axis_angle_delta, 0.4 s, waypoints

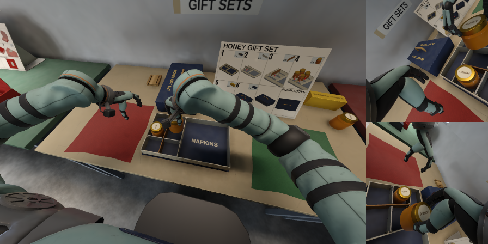R 418 124 158, -1 -1 -100, 71 71 -1, 45, tips 12 9 104, 18 66 105, 3 66 105. L 430 302 143, 0 0 -100, -97 26 0, 63, tips 13 -1 105, 17 -78 106, 4 -77 105. Base. Camera 164 21 510, 56 16 -82, 22 -97 -4

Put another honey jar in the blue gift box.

right position: -0.1 1.7 -0.8; rotation: 0.79 -0.50 0.34 0.7; gripper: 2.9; thumb: 0.2 2.0 -0.3; index: 0.0 -1.4 -0.2; middle: 0.1 -0.7 -0.1
left position: 0.0 -0.1 0.1; rotation: -0.80 -0.18 -0.57 0.2; gripper: 6.4; thumb: 0.0 -0.1 0.0; index: 0.0 0.0 0.0; middle: 0.0 0.0 0.0
base: 0.0 0.0 0.0
